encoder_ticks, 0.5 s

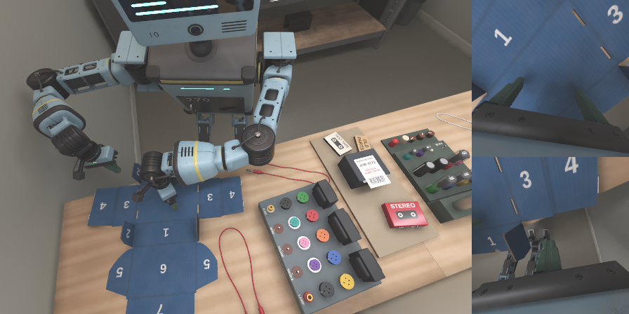R joints 104 79 -76 124 96 -87 36, 389 -343 61, -3 16 -99, 15 -97 -17, 0. L joints 116 -7 -94 76 87 -81 31, 474 -132 31, 6 -7 -100, -78 -62 0, 100. Torso joints 399. Base. Camera 744 155 795, -50 -6 -86, -6 100 -3
3231,2946,1183,3462,3144,1061,2460,0,3371,1971,975,2909,3039,1125,2404,100,399,0,0,2048

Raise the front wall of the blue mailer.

3230,2944,1183,3456,3144,1061,2457,0,3335,1963,956,2887,3012,1153,2385,100,398,0,0,2048
